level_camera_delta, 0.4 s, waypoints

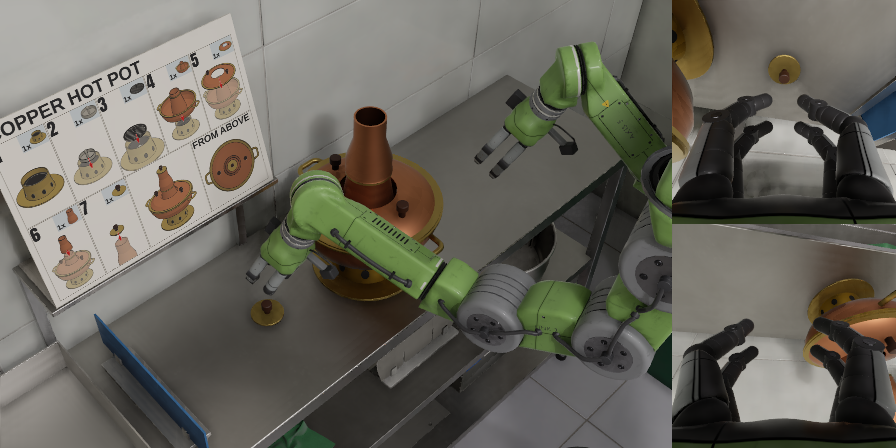R 293 999 1170, -33 90 27, -62 0 -78, 65, tips 18 -41 147, 18 41 146, -18 40 146, -18 -41 146. L -115 1105 974, -34 91 23, -56 0 -83, 27, tips 18 22 146, 18 -21 146, -18 -21 147, -18 21 147. Base. Camera 1234, 0 71 70, 100 0 0

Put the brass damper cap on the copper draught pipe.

R500500500500500500501t500500500i500501500m500500500 L481566514501494502501t500500500i500500500m500499499r500500500 B500500500
